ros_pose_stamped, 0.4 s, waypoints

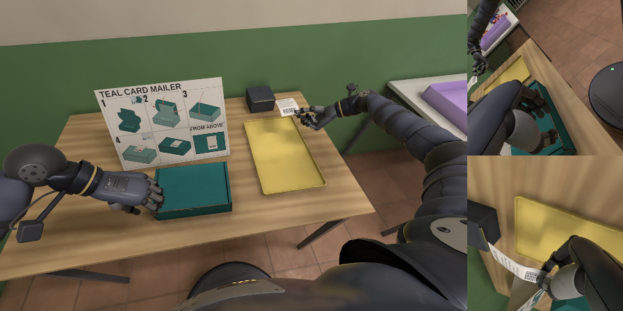R 612 -403 918, 48 88 0, 0 0 -100, 0, tips 15 42 123, 17 52 125, 6 45 63, -10 42 56, -22 42 51. L 337 151 959, 0 0 -100, 17 99 0, 26, tips 15 -26 124, 21 -67 126, 4 -67 125, -13 -68 121, -27 -70 109. Base. Head -15 54. Camera 122 -19 1413, 57 -15 -81, -25 -97 0
right_pose: {position: {x: 0.6116, y: -0.4027, z: 0.9178}, orientation: {x: -0.685, y: 0.176, z: -0.175, w: 0.685}}
right_gripper: {position: 0.0000}
right_thumb: {thumb_x: 0.0153, thumb_y: 0.0418, thumb_z: 0.1234}
right_index: {index_x: 0.0170, index_y: 0.0525, index_z: 0.1248}
right_middle: {middle_x: 0.0062, middle_y: 0.0450, middle_z: 0.0626}
right_ring: {ring_x: -0.0100, ring_y: 0.0420, ring_z: 0.0561}
right_little: {little_x: -0.0218, little_y: 0.0417, little_z: 0.0507}
left_pose: {position: {x: 0.3375, y: 0.1510, z: 0.9586}, orientation: {x: -0.086, y: -0.996, z: 0.000, w: 0.001}}
left_gripper: {position: 0.0259}
left_thumb: {thumb_x: 0.0151, thumb_y: -0.0262, thumb_z: 0.1244}
left_index: {index_x: 0.0208, index_y: -0.0672, index_z: 0.1256}
left_middle: {middle_x: 0.0040, middle_y: -0.0670, middle_z: 0.1253}
left_ring: {ring_x: -0.0129, ring_y: -0.0682, ring_z: 0.1214}
left_little: {little_x: -0.0272, little_y: -0.0703, little_z: 0.1088}
base: {forward: 0.0000, left: 0.0000, turn_left: 0.000}
head: {pan: -0.254, tilt: 0.936}

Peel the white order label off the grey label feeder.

right_pose: {position: {x: 0.6112, y: -0.4023, z: 0.9181}, orientation: {x: -0.685, y: 0.176, z: -0.175, w: 0.685}}
right_thumb: {thumb_x: 0.0158, thumb_y: 0.0504, thumb_z: 0.1204}
right_index: {index_x: 0.0183, index_y: 0.0435, index_z: 0.1218}
right_middle: {middle_x: 0.0062, middle_y: 0.0450, middle_z: 0.0624}
right_ring: {ring_x: -0.0104, ring_y: 0.0416, ring_z: 0.0566}
right_little: {little_x: -0.0215, little_y: 0.0419, little_z: 0.0504}
left_pose: {position: {x: 0.3369, y: 0.1511, z: 0.9588}, orientation: {x: -0.086, y: -0.996, z: 0.000, w: 0.000}}
left_gripper: {position: 0.0263}
left_thumb: {thumb_x: 0.0152, thumb_y: -0.0259, thumb_z: 0.1244}
left_index: {index_x: 0.0209, index_y: -0.0674, index_z: 0.1256}
left_middle: {middle_x: 0.0039, middle_y: -0.0677, middle_z: 0.1247}
left_ring: {ring_x: -0.0129, ring_y: -0.0689, ring_z: 0.1215}
left_little: {little_x: -0.0272, little_y: -0.0710, little_z: 0.1088}
base: {forward: -0.0954, left: 0.0016, turn_left: -0.034}
